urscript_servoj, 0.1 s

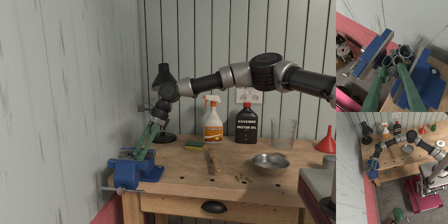R joints -35 76 67 66 -51 49 -46, 284 698 1004, -27 43 -86, 74 66 10, 25. Torso joints 309. Camera -536 391 1356, 95 22 -22, 22 -98 -3
servoj([-0.6039, 1.3334, 1.1701, 1.1510, -0.8934, 0.8592, -0.8088])
rq_move(187)
set_torso([0.309])

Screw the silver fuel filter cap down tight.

servoj([-0.6152, 1.3322, 1.1658, 1.1332, -0.8863, 0.8793, -0.8010])
rq_move(193)
